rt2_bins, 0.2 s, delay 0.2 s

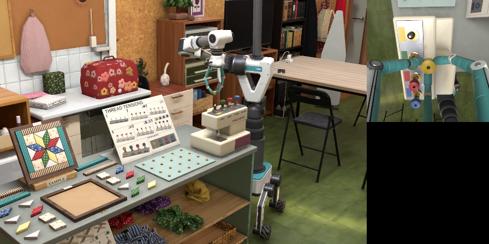R 622 -44 1085, -1 0 -100, -76 -65 1, 21, tips 0 -16 199, 15 9 199, -15 9 199. Base. Camera 2833 813 1717, -86 -41 -32, -43 90 1

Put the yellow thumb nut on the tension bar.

0 136 131 122 128 128 129 246 128 128 128 128 128 128 128 128 128 128 128 128
